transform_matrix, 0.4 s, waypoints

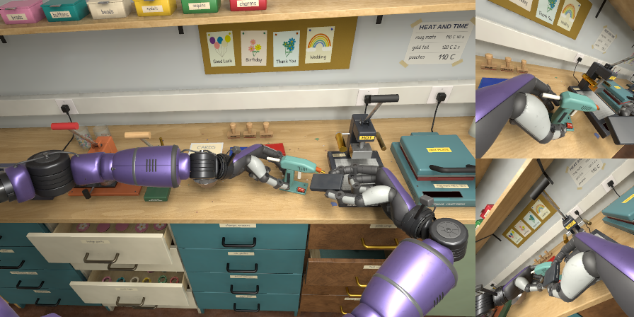R 865 -616 146, -2 98 -20, 100 2 -1, 31, tips 13 43 216, 29 120 219, 11 79 110, -17 76 97, -39 74 88. L 936 -434 46, 14 -82 -56, -98 -20 6, 60, tips 26 -39 217, 42 -125 219, 11 -126 219, -17 -69 112, -38 -69 100. Camera 103 -662 895, 67 34 -66, 39 -92 -7
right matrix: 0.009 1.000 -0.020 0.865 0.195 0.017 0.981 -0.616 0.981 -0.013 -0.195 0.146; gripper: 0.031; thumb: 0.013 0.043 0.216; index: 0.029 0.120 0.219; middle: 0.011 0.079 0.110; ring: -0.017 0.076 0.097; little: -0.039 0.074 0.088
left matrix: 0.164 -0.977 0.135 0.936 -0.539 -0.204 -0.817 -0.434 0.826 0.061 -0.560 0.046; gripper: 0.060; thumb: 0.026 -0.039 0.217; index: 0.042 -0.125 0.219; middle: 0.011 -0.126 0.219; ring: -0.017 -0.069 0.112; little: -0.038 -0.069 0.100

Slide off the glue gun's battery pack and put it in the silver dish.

right matrix: 0.006 1.000 -0.027 0.865 0.198 0.025 0.980 -0.615 0.980 -0.011 -0.198 0.147; gripper: 0.016; thumb: 0.024 0.082 0.206; index: 0.032 0.083 0.207; middle: 0.011 0.078 0.110; ring: -0.018 0.075 0.098; little: -0.038 0.074 0.088
left matrix: 0.196 -0.935 0.297 0.919 -0.494 -0.356 -0.793 -0.374 0.847 0.009 -0.531 0.085; gripper: 0.076; thumb: 0.027 -0.031 0.217; index: 0.041 -0.132 0.219; middle: 0.011 -0.133 0.219; ring: -0.017 -0.070 0.115; little: -0.038 -0.069 0.103
